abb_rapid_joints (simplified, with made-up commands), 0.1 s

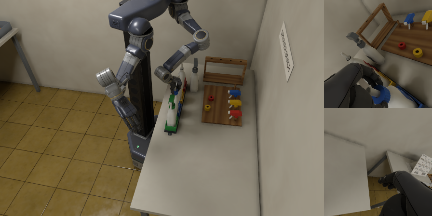R joints 98 53 -25 93 57 -108 -28, 262 -601 412, 0 0 -100, 97 -25 0, 96, tips 15 -12 123, 21 106 124, 4 106 125, -13 107 122, -28 104 102. L joints -39 77 -109 69 93 -104 -166, 230 -103 199, 0 0 -100, -10 -99 0, 32, tips 15 -24 124, 24 -70 125, 6 -71 125, -10 -42 56, -22 -42 51. Torso joints 700. Base. Camera 821 -1241 1331, -37 60 -71, 87 50 -3
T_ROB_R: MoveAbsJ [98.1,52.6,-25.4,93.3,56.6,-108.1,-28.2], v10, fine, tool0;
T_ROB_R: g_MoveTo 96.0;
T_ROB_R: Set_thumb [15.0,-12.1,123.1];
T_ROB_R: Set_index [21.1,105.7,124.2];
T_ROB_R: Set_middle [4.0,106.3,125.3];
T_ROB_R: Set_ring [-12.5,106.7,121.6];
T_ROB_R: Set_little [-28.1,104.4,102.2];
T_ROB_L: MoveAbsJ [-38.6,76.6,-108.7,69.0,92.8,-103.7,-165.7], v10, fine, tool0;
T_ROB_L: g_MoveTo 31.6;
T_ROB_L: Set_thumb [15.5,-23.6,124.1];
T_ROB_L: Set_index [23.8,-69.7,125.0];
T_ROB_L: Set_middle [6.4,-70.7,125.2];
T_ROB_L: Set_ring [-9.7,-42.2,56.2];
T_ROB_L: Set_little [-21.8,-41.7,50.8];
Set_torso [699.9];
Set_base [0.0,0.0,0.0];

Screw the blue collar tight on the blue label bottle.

T_ROB_R: MoveAbsJ [98.1,52.6,-25.3,93.3,56.7,-108.1,-28.2], v10, fine, tool0;
T_ROB_R: Set_ring [-12.6,106.7,121.6];
T_ROB_L: MoveAbsJ [-38.5,76.6,-108.7,69.4,92.5,-103.4,-165.3], v20, fine, tool0;
T_ROB_L: g_MoveTo 16.7;
T_ROB_L: Set_thumb [13.5,-36.6,121.1];
T_ROB_L: Set_index [22.7,-63.9,123.1];
T_ROB_L: Set_middle [6.2,-62.7,122.3];
T_ROB_L: Set_ring [-9.8,-42.4,56.1];
T_ROB_L: Set_little [-21.1,-40.9,51.5];
